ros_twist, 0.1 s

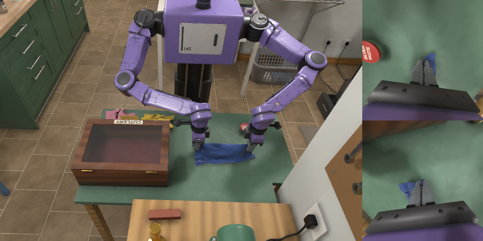R 479 -13 41, 0 0 -100, -100 1 0, 7. L 480 223 41, 0 -1 -100, 100 -1 0, 6. Base. Camera 1150 -117 931, -68 3 -73, 0 100 4

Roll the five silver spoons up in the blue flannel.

right_twist: {linear: {x: -0.001, y: 0.003, z: 0.021}, angular: {x: 0.00, y: 0.00, z: 0.00}}
right_gripper: {position: 0.004}
left_twist: {linear: {x: 0.000, y: -0.004, z: 0.031}, angular: {x: 0.00, y: 0.00, z: 0.00}}
left_gripper: {position: 0.006}
cmd_vel: {linear: {x: 0.000, y: 0.000}, angular: {z: 0.00}}
